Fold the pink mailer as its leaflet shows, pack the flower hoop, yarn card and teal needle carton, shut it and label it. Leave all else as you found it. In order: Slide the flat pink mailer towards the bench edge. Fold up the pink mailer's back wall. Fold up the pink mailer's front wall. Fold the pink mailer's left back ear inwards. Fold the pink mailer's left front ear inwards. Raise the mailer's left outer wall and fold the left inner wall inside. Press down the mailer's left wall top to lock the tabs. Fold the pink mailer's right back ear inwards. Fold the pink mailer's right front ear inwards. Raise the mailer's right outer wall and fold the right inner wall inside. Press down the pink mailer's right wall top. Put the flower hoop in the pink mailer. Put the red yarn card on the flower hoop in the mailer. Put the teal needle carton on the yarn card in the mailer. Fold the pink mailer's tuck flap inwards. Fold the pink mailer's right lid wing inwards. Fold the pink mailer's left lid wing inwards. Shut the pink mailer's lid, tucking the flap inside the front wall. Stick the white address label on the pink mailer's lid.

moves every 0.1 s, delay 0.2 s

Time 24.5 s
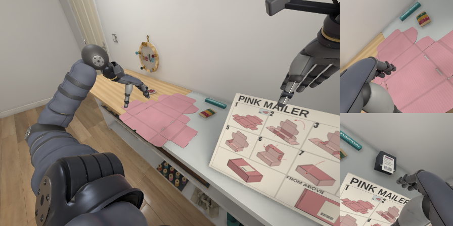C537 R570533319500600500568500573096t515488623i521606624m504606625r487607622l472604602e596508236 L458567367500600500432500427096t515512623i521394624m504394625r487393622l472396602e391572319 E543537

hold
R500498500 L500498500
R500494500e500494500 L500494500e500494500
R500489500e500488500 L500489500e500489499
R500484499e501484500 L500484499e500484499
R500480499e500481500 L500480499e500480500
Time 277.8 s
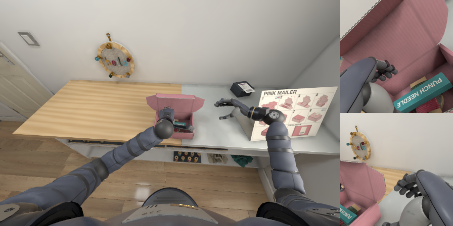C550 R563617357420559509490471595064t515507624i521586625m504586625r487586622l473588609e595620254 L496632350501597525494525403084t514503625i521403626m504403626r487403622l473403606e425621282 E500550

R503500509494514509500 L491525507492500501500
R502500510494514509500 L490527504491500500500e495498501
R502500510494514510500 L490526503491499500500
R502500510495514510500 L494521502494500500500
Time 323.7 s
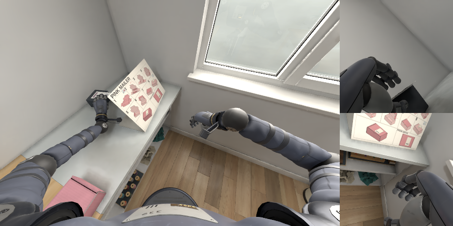C550 R530620327500600500449500586046t515516624i521577625m504577625r488578621l472580609e615591276 L384638398471542586503590457034t515477625i521429625m504429625r488428621l472426609e386601277 E500550

L497500510
L497499512
L496499512
L496500512
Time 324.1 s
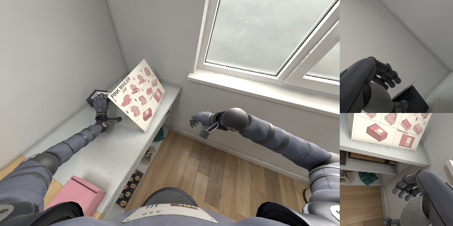C550 R530620327500600500449500586046t515516624i521577625m504577625r488578621l472580609e615591276 L383638400472543586503590457034t515477625i521429625m504429625r488428621l472426609e388601280 E500550

L496500512
L496500512
L496500511
hold
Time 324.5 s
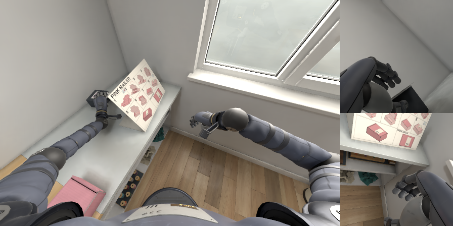C550 R530619327500600500449500586046t515516624i521577625m504577625r488578621l472580609e615591276 L381638406472542586503590457034t515477625i521429625m504429625r488428621l472426609e393601286 E500550

L499500502
L500500500
hold
Lt500494500i500504500m500504500r500503500l500504500
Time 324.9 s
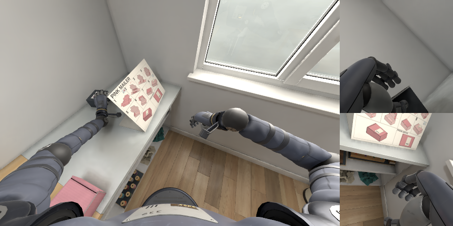C550 R530620327500600500449500586046t515516624i521577625m504577625r488578621l472580609e615591276 L380638408471542586503590457034t515477625i521429625m504429625r488428621l472426609e394601288 E500550

Lm500505500r500504500l500505500
Lt500494500i500505500m500505500r500504500
Lt500494500i500505500m500505500r500504500l500505500
Li500505500m500505500r500504500l500505500
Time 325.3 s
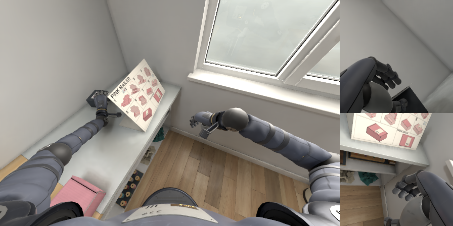C550 R530620327500600500449500586046t515516624i521577625m504577625r488578621l472580609e615591276 L380638408471543586503590457025t515472625i521432625m504433625r488431621l472430609e394601287 E500550

Lt499495500i500505500m500505500r500504500l500506500
Lt499495500i500505500m500505500r500504500l501506500
Lt500495500i500505500m500505500r500504500l501506500
Lt500494500i500505500m500506500r500504500l500506500
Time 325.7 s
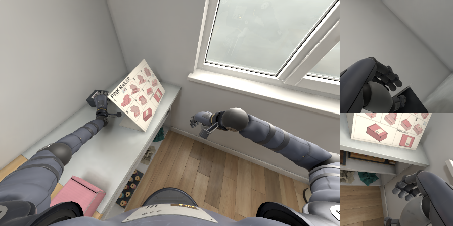C550 R530620327500600500449500586046t515516624i521577625m504577625r488578621l472580609e615591276 L380638408471543586503590457012t515466625i521439625m504439626r488436621l472437610e394601287 E500550

Lt500494500i500505500m500506500r500504500l500506500
Lt500494500i500505500m500506500r500504500l500506500
Li500506500m500505500r500504500
Lt501493498i500502499m500501499r500509500l500504500
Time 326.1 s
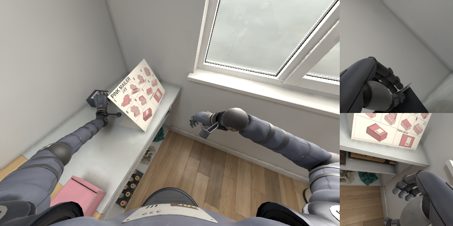C550 R530620327500600500449500586046t515516624i521577625m504577625r488578621l472580609e615591276 L380638408471543586503590457001t515461625i521444626m504445626r488441621l472443610e394601287 E500550

Lt501486494i500505497m500502497
Lt502480492i500508496m500504497
Li499510496
Lt501484494i499511496m501505498r500502499
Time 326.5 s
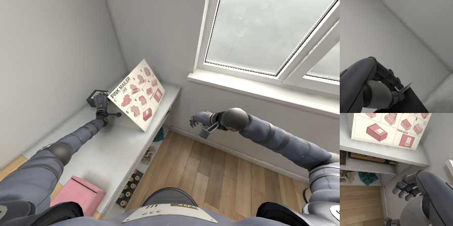C550 R530620327500600500449500586046t515516624i521577625m504577625r488578621l472580609e615591276 L380638408471542586503590457000t515457624i521443626m504446625r488449622l472448610e394601287 E500550

hold
L500500500500500500500
hold
hold
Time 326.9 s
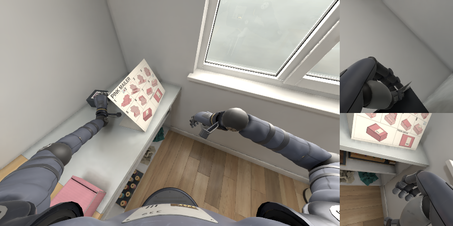C550 R530620327500600500449500586046t515516624i521577625m504577625r488578621l472580609e615591276 L380638408471542586503590457000t515457624i521444626m504446625r488450621l472448610e394601288 E500550

L501496500
L502492500
L504488499e489494495
L506486497
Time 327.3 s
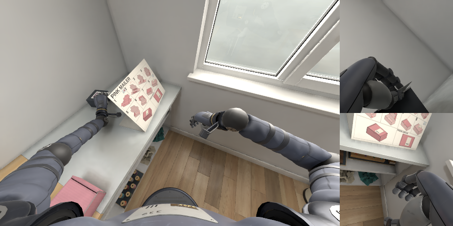C550 R530620327500600500449500586046t515516624i521577625m504577625r488578621l472580609e615591276 L380637408471542586503590457000t515457624i521444626m504447625r488450621l472448610e393600287 E500550

L507482495
L509480494
L509478492
L509477489
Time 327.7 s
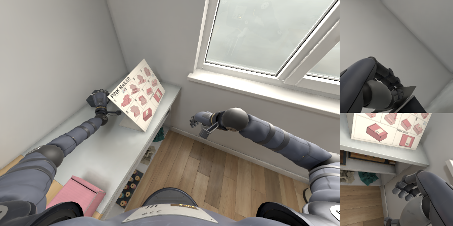C550 R530619327500600500449500586046t515516624i521577625m504577625r488578621l472580609e615591276 L383630407471542586503590457000t515456624i521444625m504446625r488451621l472448610e387598282 E500550

L507475481
L504473473
L500475468t501487495i500511496
L496479465e474479473
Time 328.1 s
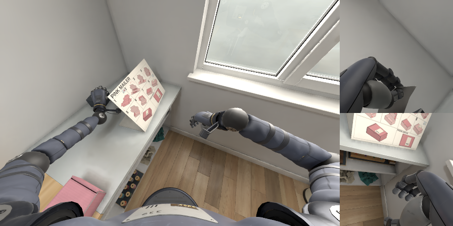C550 R530620327500600500449500586046t515516624i521577625m504577625r488578621l472580609e615591276 L387619400471542586503590457000t515456624i521444625m504446625r488451621l472448610e378595273 E500550

L491485461
L488491461
L492495475
L497499492
